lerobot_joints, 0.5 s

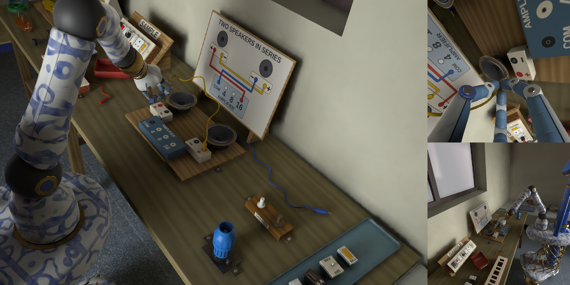R joints 7 25 31 116 -83 27 -20, 599 119 128, 63 -6 -78, -24 93 -26, 8, tips 0 -8 146, 10 6 147, -10 12 146. Torso joints 499. Base. Camera -201 -609 850, 64 41 -65, 59 -80 8
{"j1.pos": 7.0, "j2.pos": 24.8, "j3.pos": 31.5, "j4.pos": 115.9, "j5.pos": -82.6, "j6.pos": 27.0, "j7.pos": -19.5, "grip.pos": 5, "thumb_x.pos": 0.0, "thumb_y.pos": -7.5, "thumb_z.pos": 146.3, "index_x.pos": 10.3, "index_y.pos": 6.1, "index_z.pos": 146.6, "middle_x.pos": -10.4, "middle_y.pos": 11.9, "middle_z.pos": 146.4, "t1.pos": 498.8, "forward.pos": 0.0, "left.pos": 0.0, "turn_left.pos": 0.0}

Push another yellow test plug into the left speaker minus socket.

{"j1.pos": 4.2, "j2.pos": 28.1, "j3.pos": 28.8, "j4.pos": 117.0, "j5.pos": -92.6, "j6.pos": 27.8, "j7.pos": -12.1, "grip.pos": 0, "thumb_x.pos": 0.0, "thumb_y.pos": 3.9, "thumb_z.pos": 140.1, "index_x.pos": 10.5, "index_y.pos": 6.1, "index_z.pos": 147.2, "middle_x.pos": -0.2, "middle_y.pos": -2.4, "middle_z.pos": 138.3, "t1.pos": 498.9, "forward.pos": 0.0, "left.pos": 0.0, "turn_left.pos": 0.0}
